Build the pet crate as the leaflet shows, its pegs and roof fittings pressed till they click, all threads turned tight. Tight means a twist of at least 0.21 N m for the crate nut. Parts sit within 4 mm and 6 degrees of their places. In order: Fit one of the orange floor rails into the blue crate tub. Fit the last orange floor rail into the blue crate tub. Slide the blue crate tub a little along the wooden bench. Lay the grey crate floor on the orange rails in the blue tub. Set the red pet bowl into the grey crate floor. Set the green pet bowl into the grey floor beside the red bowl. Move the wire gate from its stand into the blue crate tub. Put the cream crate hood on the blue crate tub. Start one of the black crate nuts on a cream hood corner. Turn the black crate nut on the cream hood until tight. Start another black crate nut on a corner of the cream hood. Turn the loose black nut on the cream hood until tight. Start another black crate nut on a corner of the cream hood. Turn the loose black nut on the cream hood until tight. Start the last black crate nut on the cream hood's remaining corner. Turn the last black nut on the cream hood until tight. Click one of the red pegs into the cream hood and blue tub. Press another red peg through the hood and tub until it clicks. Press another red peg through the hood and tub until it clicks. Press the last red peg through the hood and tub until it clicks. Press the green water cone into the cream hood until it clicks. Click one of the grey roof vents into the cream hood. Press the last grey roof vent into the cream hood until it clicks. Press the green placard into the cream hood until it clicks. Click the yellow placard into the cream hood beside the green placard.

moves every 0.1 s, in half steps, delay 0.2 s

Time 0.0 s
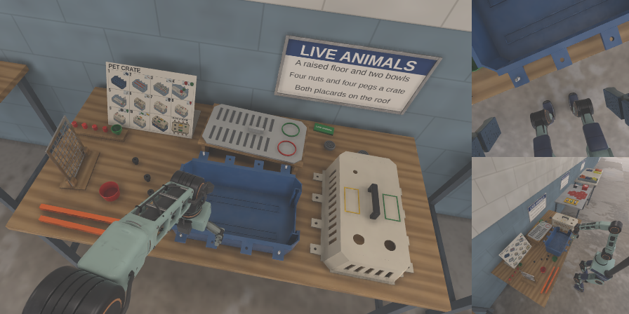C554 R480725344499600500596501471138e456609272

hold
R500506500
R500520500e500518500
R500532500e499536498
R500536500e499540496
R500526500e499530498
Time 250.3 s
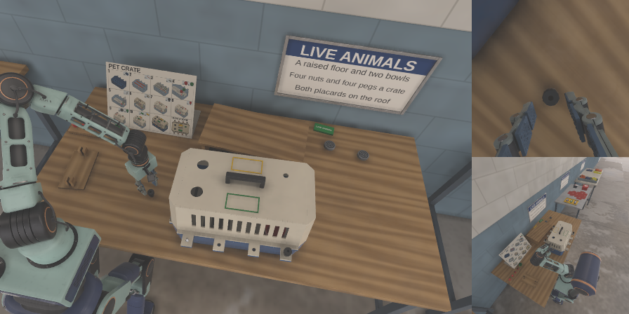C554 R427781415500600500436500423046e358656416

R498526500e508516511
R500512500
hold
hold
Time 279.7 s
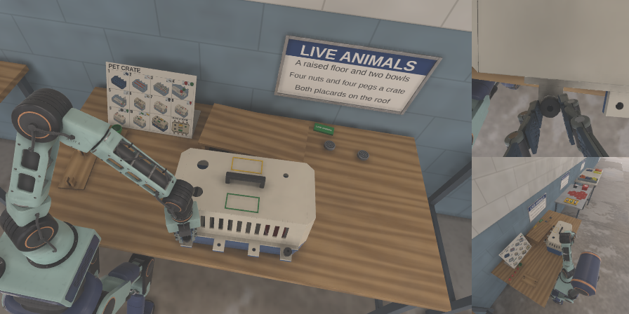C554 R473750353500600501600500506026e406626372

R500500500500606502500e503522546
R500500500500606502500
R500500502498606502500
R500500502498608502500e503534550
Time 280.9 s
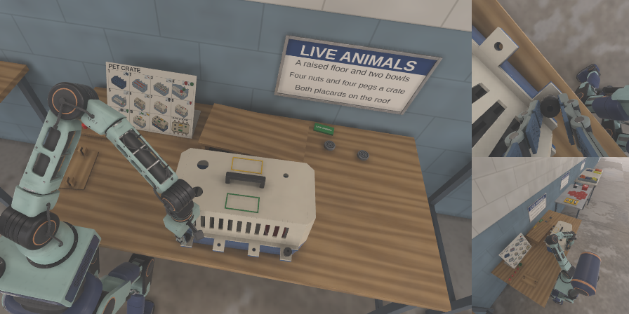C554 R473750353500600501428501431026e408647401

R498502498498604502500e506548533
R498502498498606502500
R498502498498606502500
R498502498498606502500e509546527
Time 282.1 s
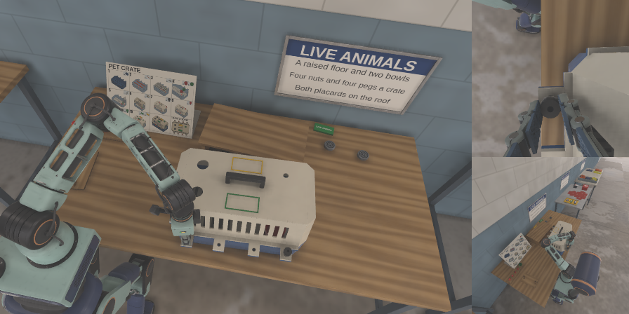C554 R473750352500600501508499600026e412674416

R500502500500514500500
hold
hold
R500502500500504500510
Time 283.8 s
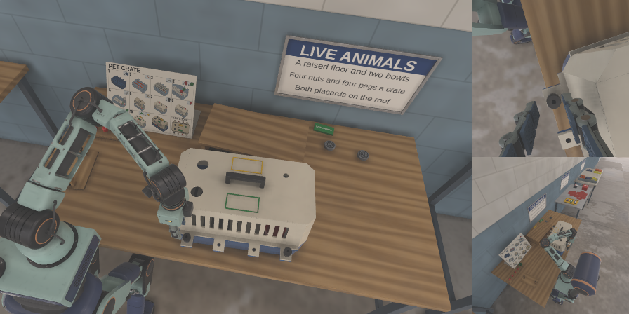C554 R464730353500600501510499599037e400663416

R423546533500462502500
R438564547498464502500
R450572556498464502500e425532524
R457574561500462502500e428532520
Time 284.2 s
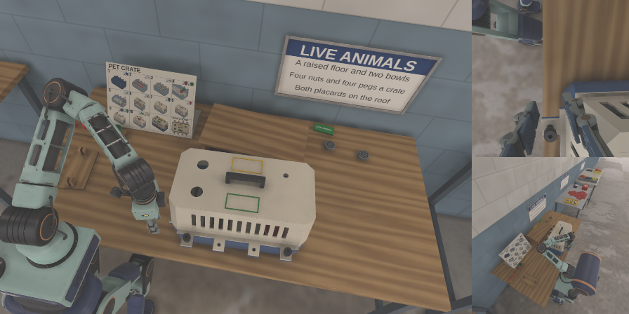C554 R446735359501600501482499598037e381663421

R461572564500462500500e429530512
R464570568502464500500e425528510
R464564570502464500500
R461560573502464500500
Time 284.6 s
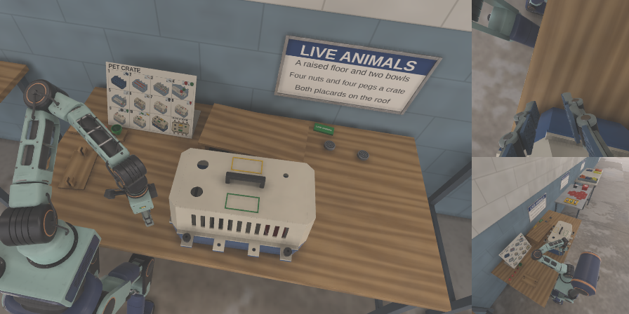C554 R437751373500600500455500589037e364670424

R459556575500464500500
R458552579500464500500e425528490
R457546582502464500500e428526485
R453540582502462500500e431522481
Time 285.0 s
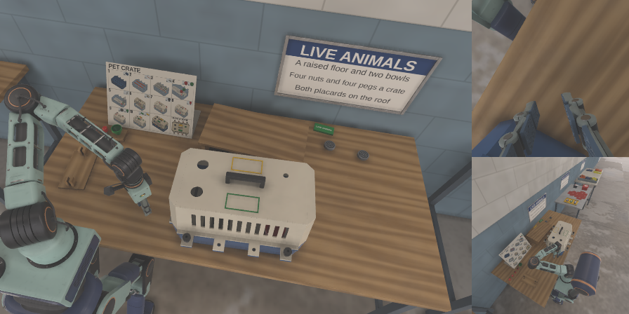C554 R428765389500600500432500573037e347676423

R449534583502462502500e433518478
R447526583502464502500
R445518586502464500500
R445514586502464500500
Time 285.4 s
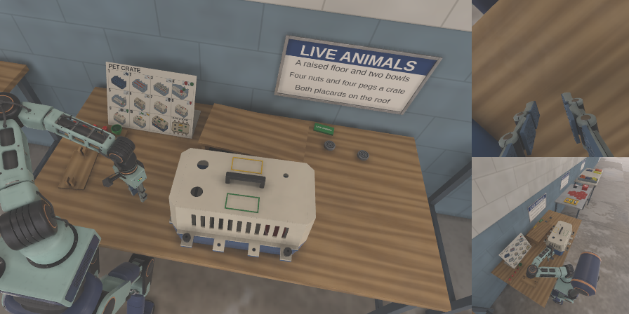C554 R417773407500600500414500551037e332681418

R443508586502464500500e452506471
R440502583502464500500e458506471
R438498583502462502500e460502473
R440494583502464502500e469502477
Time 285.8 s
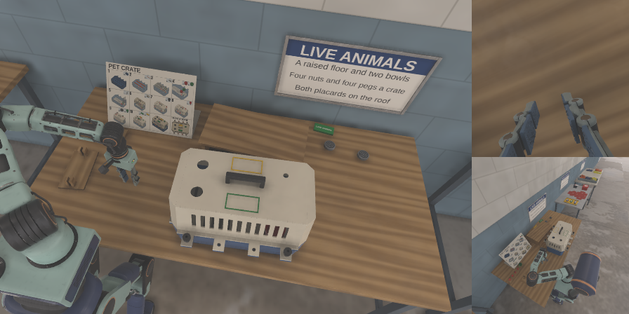C554 R405776426500600500403500525037e320682411

R440490583502464500500
R438488581502464500500
R438486579500464502500e485496487
R440484579500464502500e490502492
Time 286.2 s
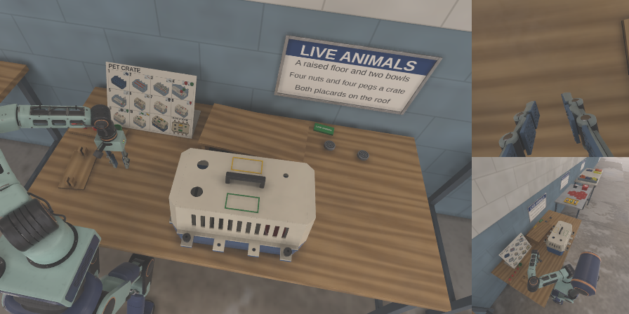C554 R391774445501600500400501497037e314682406

R438482581502464500500e495504497
R438482579502464500500e498500498
R438480579502464502500e505496503
R438480579502464502500e510500508
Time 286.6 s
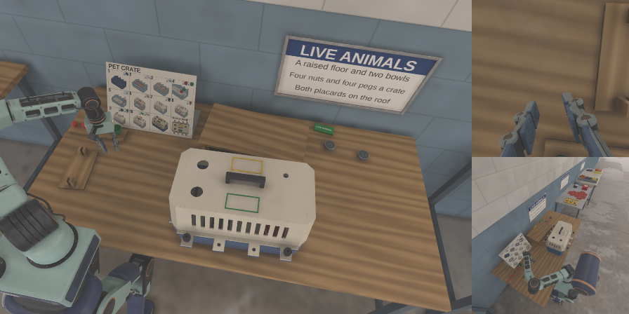C554 R377770463501600500405501469037e313683405

R438478579502462500500e512502512
R438478579500462500500e517504515
R439476577502464502500e522504520
R442478572502468502500
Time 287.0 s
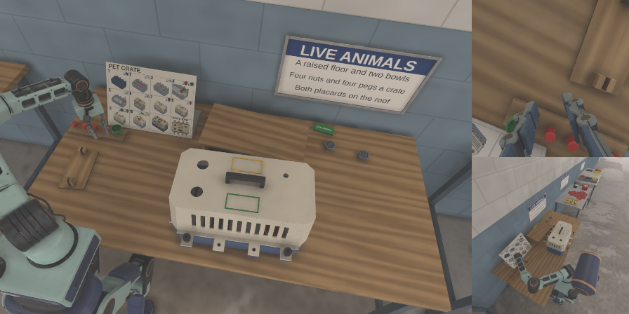C554 R363766480501600500418501443037e316683408

R456484555502476502500
R471490538500482502500
R479492528502488502500
R484494521502492502500
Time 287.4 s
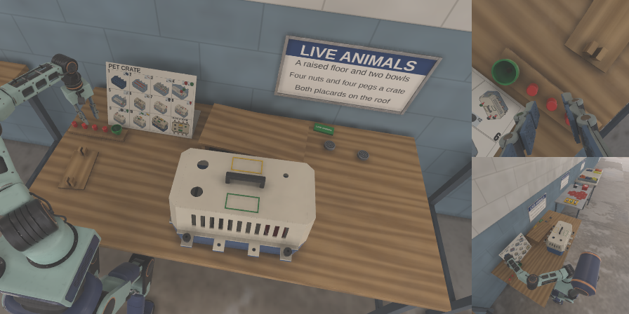C554 R352762494500600500432500427037e321685413

R490496510
R498500502500498500500
hold
hold
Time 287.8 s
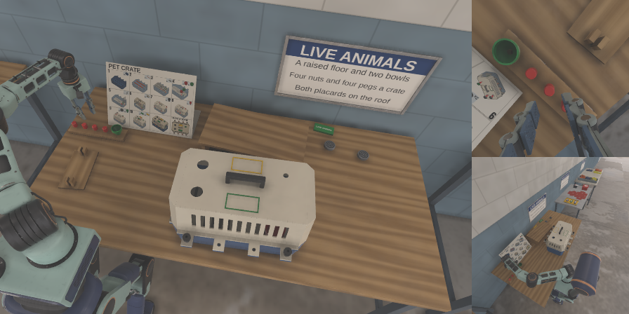C554 R349761498500600500436500423037e323685414

R500520502
R501542504
R501562504500500502500e500534508
R501570504e497540505
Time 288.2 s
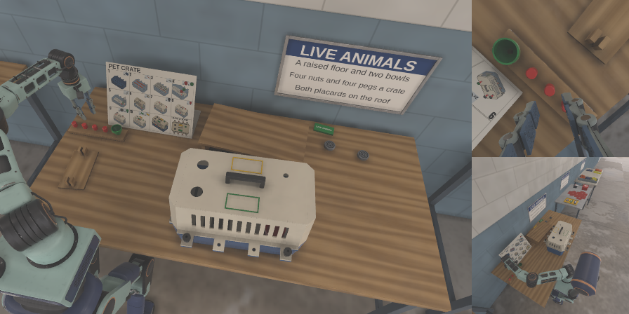C554 R349764498500600500436500423037e323687415

R500568502
R500556502
R498540500
R500528500
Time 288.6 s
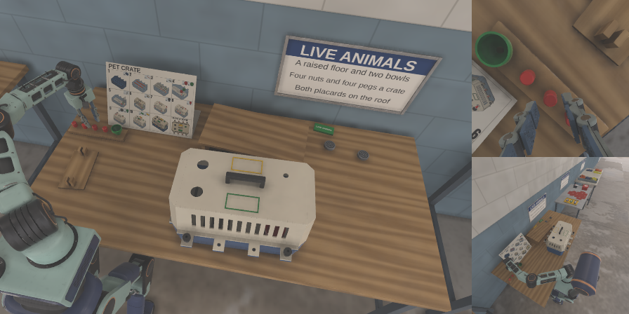C554 R349778499499600500436500423037e323695416

R500514500
hold
hold
hold
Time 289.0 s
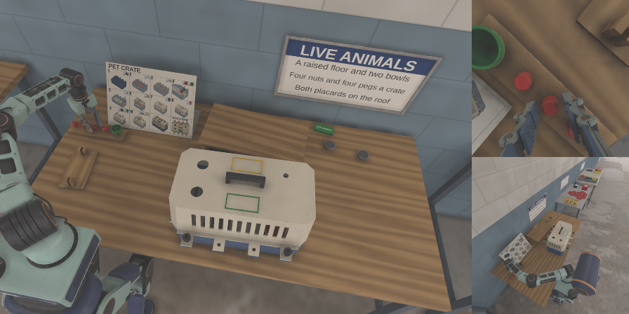C554 R349783499499600501436500423037e323696416

R500500500500500500473
hold
hold
hold
hold
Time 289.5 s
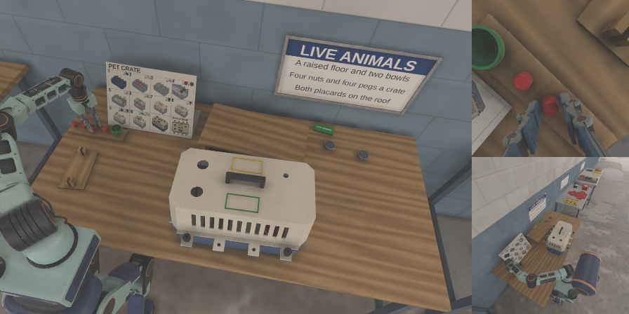C554 R349783499499600501436500423021e323696416

hold
hold
hold
hold
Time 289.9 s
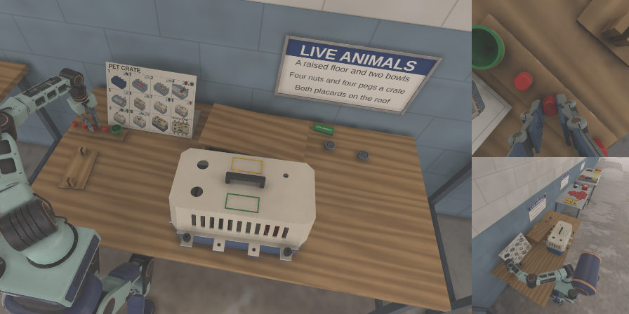C554 R349783499499600501436500423020e323696416

hold
R500476500
R502450498e495478493
R507432484500502500500
R514426465500504500500
R526420446500504500500
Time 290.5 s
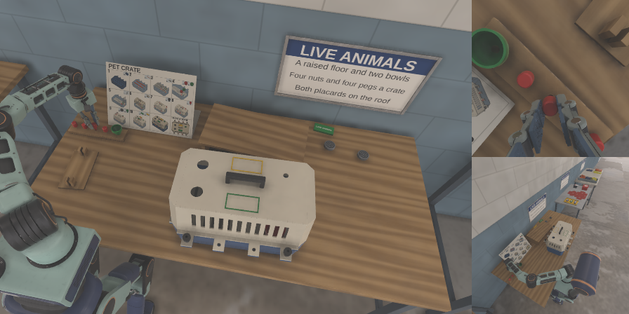C554 R349776498499600501436500423020e322691415

R534424432498504500500e470446461
R541432425498506500500
R544442420
R547446418498504498500
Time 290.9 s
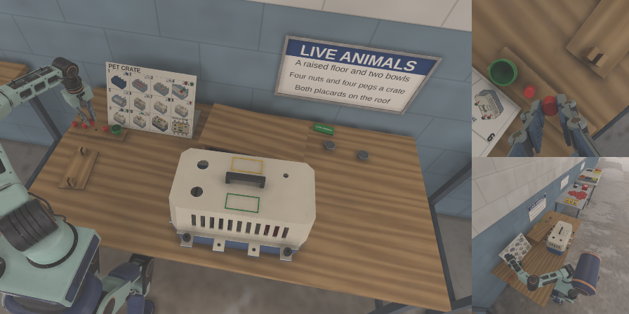C554 R355759486498600502434501425020e315678406

R549452415496504499500e485460464
R553456413496504499500e488466468
R555458412498504498500e492464469
R555462412498504498500e498462470
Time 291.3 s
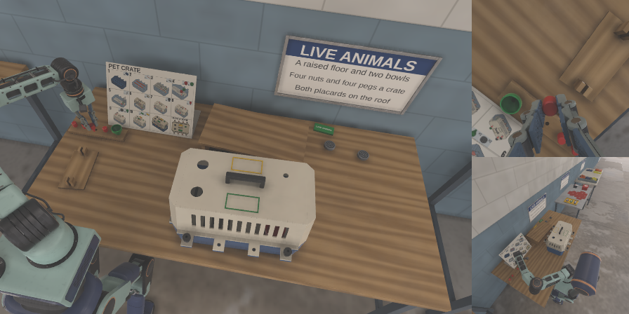C554 R366748467499600502431501427020e311668397

R556464412498506498500e503464475
R558466411e504468479
R558468411498504500500e509468482
R558470411498504500500
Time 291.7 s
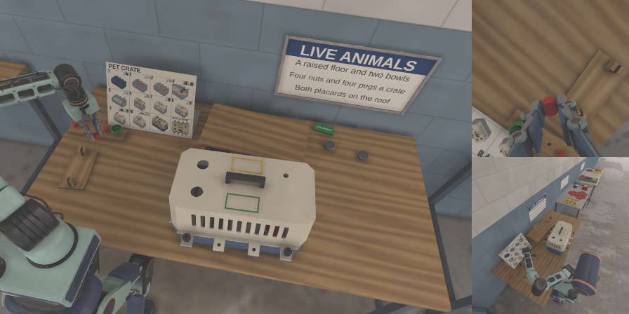C554 R378740448499600502429501430020e311659390

R561470413498504498500
R561472413498504498500
R561474413496506499500
R562474411e525476501
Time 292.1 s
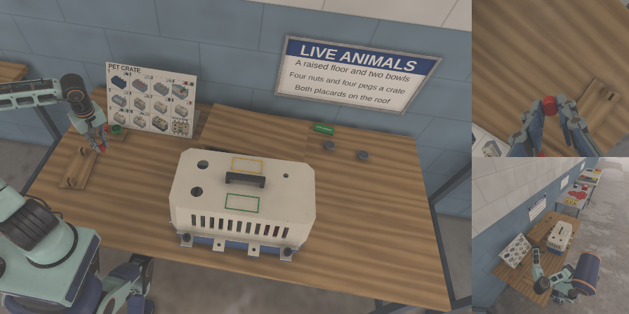C554 R390733429498600503427500432020e315651386

R565474412498504498500e529476505
R563474413498504498500
R565474412498504498500
R567476414498506498500
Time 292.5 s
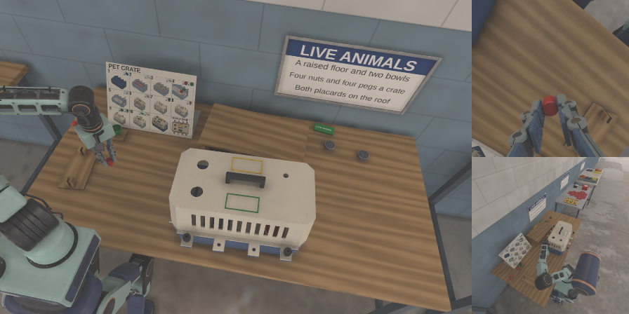C554 R404727409498600502424500434020e322644386

R569478414498506498500
R569478414498504498500
R569478416498504498500
R574480417497504496500
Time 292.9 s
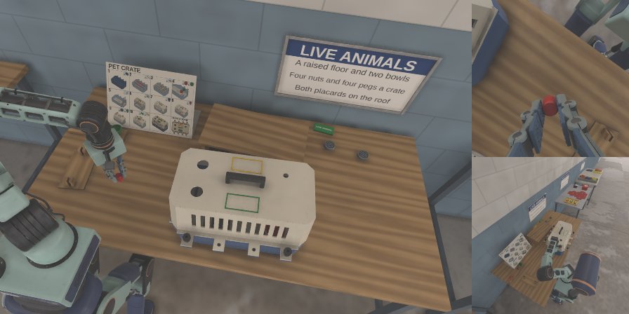C554 R418723390498600502422500437020e335636386

R578482416497504496500
R580486420498504498500
R581490425498506498500
R588492430
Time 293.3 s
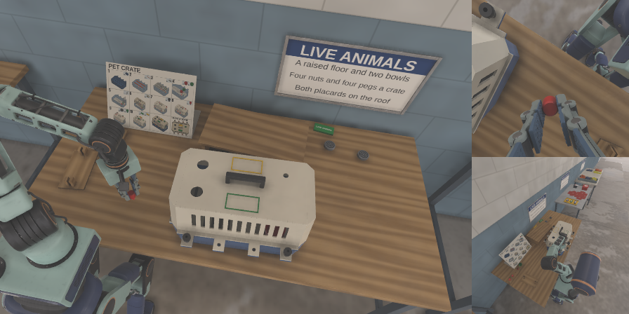C554 R433719372498600502420500439020e353627383

R590496436499504496500e593464442
R582502450e581468434
R570506462e568476432
R566506471e560490450
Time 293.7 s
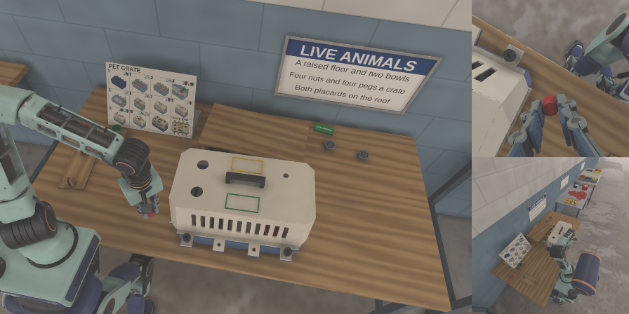C554 R451718357498600502418499442020e373619370

R567506475e562508496
R567510479e569524544
R566516483e572532556
R574520482
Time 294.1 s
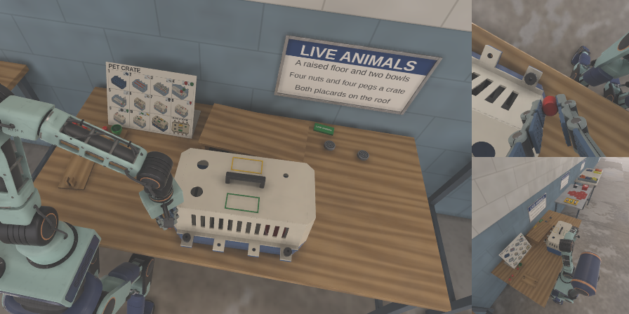C554 R465720351498600502418499442020e388620369

R590526481
R601532485
R604536488
R602538491
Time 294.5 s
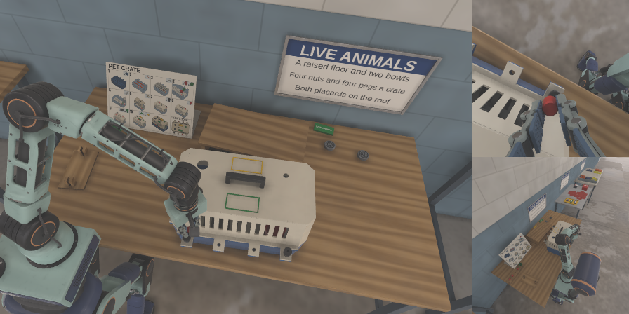C554 R483725347498600501418499442020e409630377

R602540493
R603538497
R602538499
R594536500500500498500
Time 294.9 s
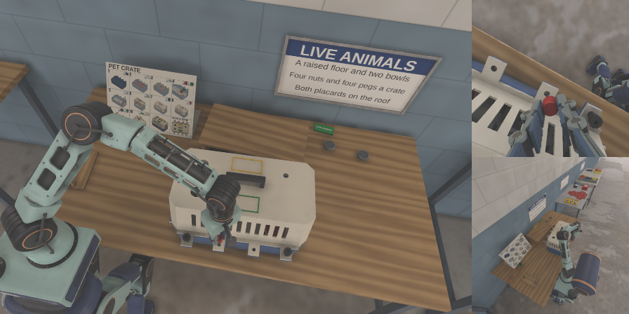C554 R506734345498600501418499442020e430645375

R584532500
R563524500
R543514502
R525506501
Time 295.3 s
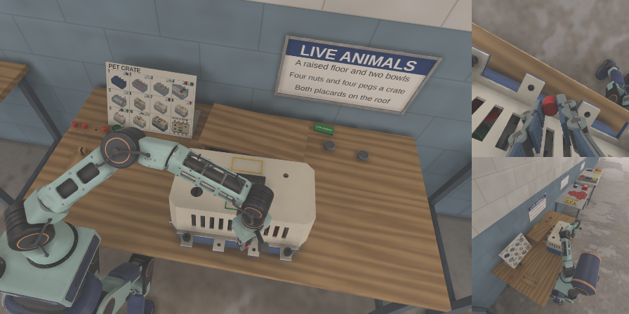C554 R525742345497600501418499442020e445659369

hold
hold
hold
R501512506500500498500
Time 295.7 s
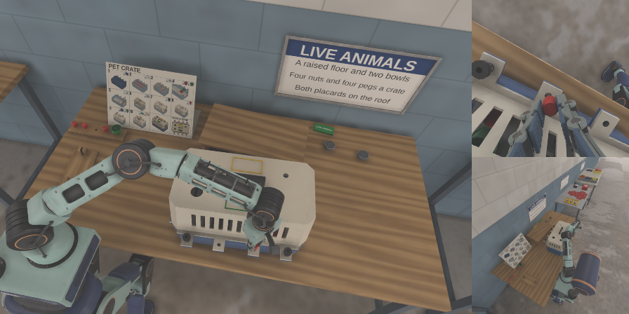C554 R529744345499600501418500442020e446661368

R503524507499500496500
R503528507
R501524504
R500524502
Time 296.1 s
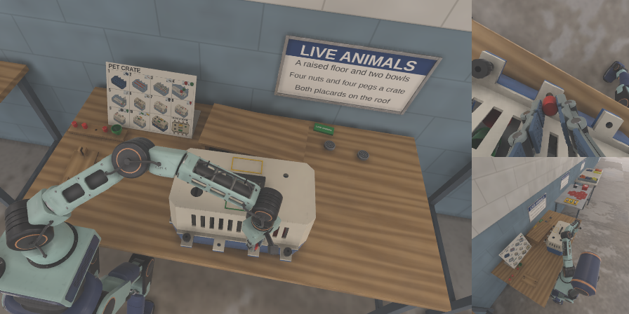C554 R530747346500600501418501442020e446662370

R498526500
R500528502
R498530502500500502500
R498530502
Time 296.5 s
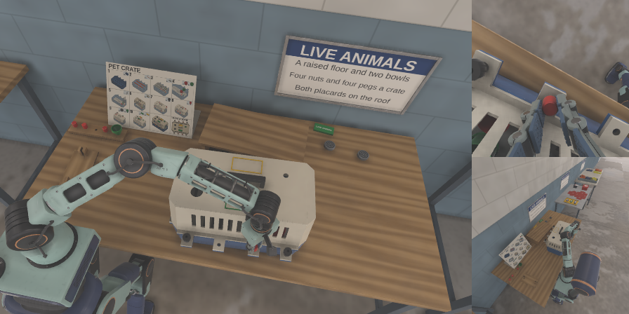C554 R530752346501600501418501442020e447663370

hold
hold
R499506504
R501498504500500500500
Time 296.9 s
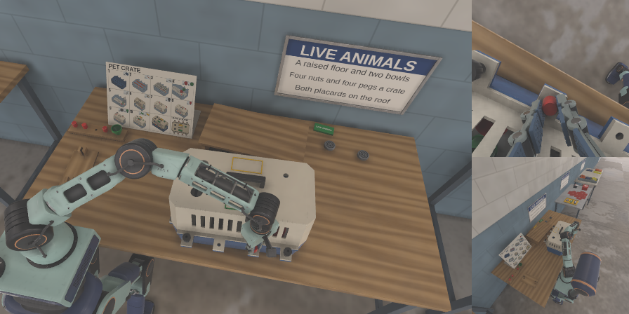C554 R530753346501600501418501442020e447664370

R501494504
hold
hold
R501494504500498500513
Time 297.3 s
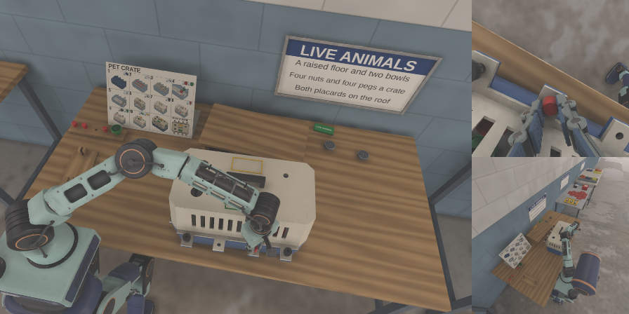C554 R530753346500600500418500442020e447664370

hold
hold
R500500498
hold
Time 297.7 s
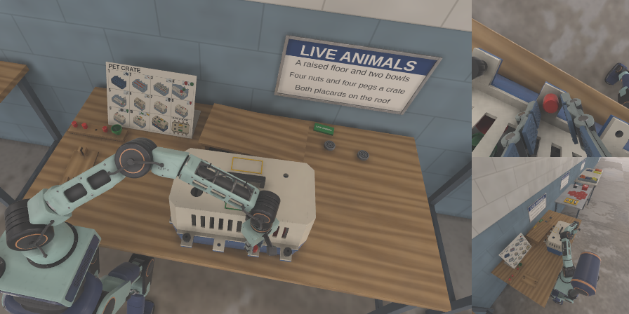C554 R530753347500600500419500442033e447664371

hold
hold
R500474500e496496503
R498446500
R486424501
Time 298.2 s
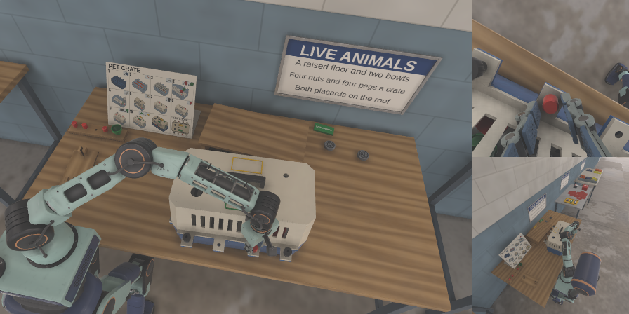C554 R530752347500600500419500442033e447663371

R471410497500498500500
R454406505500490500500
R441410513500480500500
R433422521500476502500
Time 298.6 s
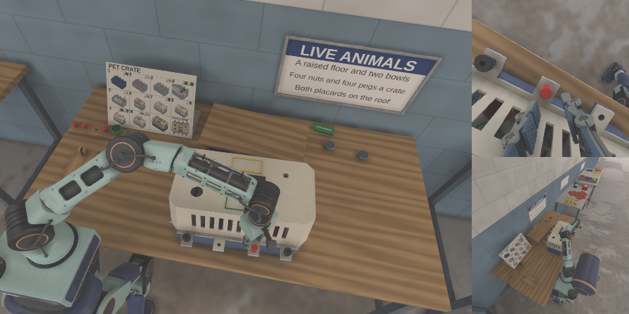C554 R525734347501600500420501440033e439652371

R426430528500476502500e426438518
R418440538498474502500
R416452549498474502500
R415464555500474502500
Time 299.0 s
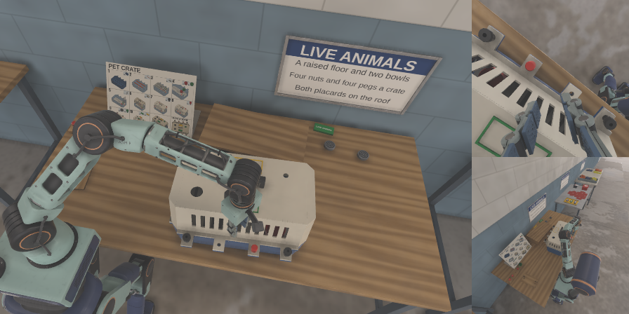C554 R510717352501600501432502427033e422637375

R414476559500476502500
R415486567498476502500
R416494571498474502500
R418500571500474502500
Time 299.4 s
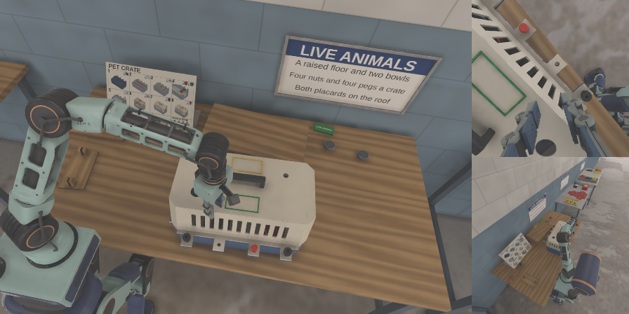C554 R491710364501600501447502415033e401625374

R418504571500474502500e432472474
R420508572500476500500e442478472
R420512574500476500500e451482465
R422514574500476502500e463486464
